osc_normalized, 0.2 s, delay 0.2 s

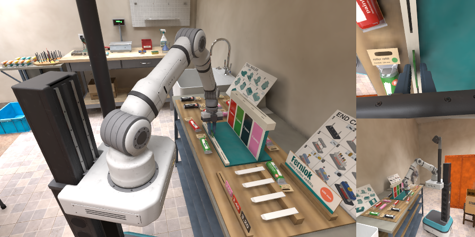R 313 499 866, 8 -19 -98, 94 35 1, 15. Base. Camera 289 -429 1491, -15 85 -51, 98 18 -1

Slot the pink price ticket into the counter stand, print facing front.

[0.002, -0.022, 0.148, 0.000, 0.000, 0.000, 0.68, 0.000, 0.000, 0.000]
